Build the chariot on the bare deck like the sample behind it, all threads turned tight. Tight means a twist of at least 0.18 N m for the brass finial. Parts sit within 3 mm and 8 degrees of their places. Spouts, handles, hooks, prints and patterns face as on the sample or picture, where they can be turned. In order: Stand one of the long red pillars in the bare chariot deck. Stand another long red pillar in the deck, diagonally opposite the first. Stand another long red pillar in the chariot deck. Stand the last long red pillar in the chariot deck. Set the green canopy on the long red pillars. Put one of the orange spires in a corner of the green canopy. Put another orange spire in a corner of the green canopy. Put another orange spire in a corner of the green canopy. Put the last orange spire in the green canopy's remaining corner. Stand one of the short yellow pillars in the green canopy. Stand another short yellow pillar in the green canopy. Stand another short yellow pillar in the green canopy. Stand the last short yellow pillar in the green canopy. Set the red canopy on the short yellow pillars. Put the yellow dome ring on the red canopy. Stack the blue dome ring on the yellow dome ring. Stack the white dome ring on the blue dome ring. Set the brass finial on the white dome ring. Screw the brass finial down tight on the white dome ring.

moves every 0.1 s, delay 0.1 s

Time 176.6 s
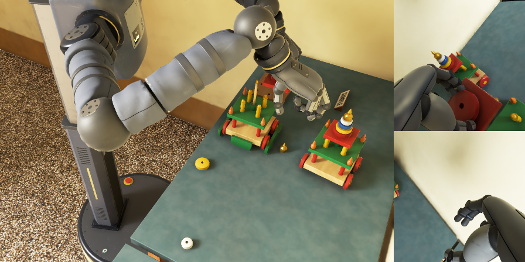C546 R552644402500600500599500485048t515516624i523578625m506579625r490540566l479539559e460627374 L569705509502600498437502577048t516488625i524425625m506425626r489457556l478458551e520668602

L485500506500502500500
L470501511
L464500514500502500500
L465500514500502500500
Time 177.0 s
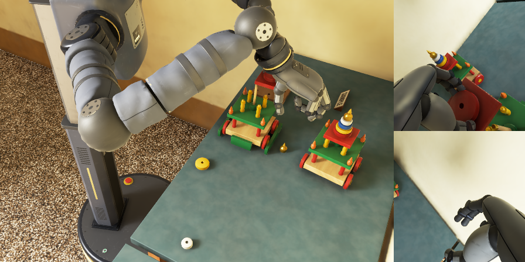C546 R552644402500600500599500485048t515516624i523578625m506579625r490540566l479539559e460627374 L563705512502600498438502578048t516488625i524425625m506425626r489457556l478458551e518668606

L476502510
L488504505500501501500
L496504501t499486498
L499504500
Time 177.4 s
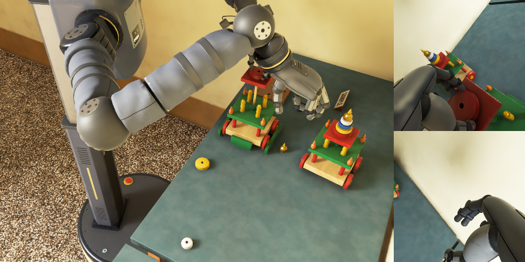C546 R552644402500600500599500485048t515516624i523578625m506579625r490540566l479539559e460627374 L552706516501600498440503580048t516488625i524425625m506425626r489457556l478458551e513668612

hold
hold
hold
hold
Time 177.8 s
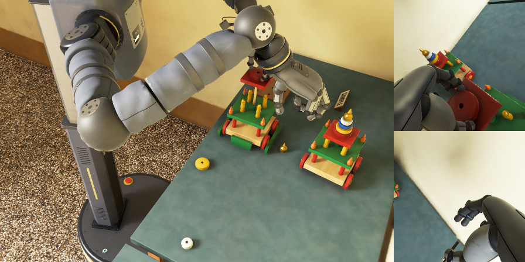C546 R552644402500600500599500485048t515516624i523578625m506579625r490540566l479539559e460627374 L552707516501600498440502580048t515488624i524425625m506425626r489457556l478458551e512669613

hold
L500502499
L500504500
L500506500
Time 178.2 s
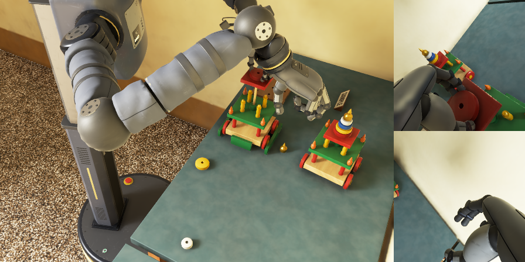C546 R552644402500600500599500485048t515516624i523578625m506579625r490540566l479539559e460627374 L552708516501600498440502580048t515488624i524425625m506425626r489457556l478458551e512669613

L500506500
L499505500
L500505500
L500505500
